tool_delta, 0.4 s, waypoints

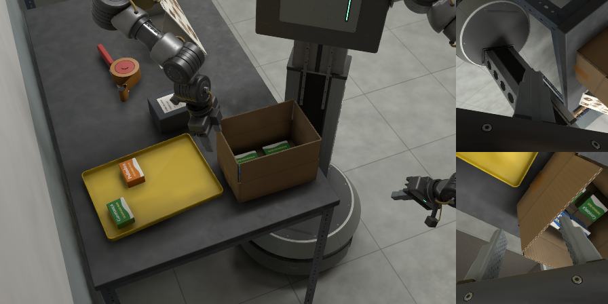R -64 1153 1018, 22 98 2, 30 -9 95, 64. L 470 1315 926, -54 72 43, -75 -65 15, 0. Base. Camera 1397, -1 77 64, 100 2 0

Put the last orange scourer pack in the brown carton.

R656444526511508549505 L500500500 B500500500
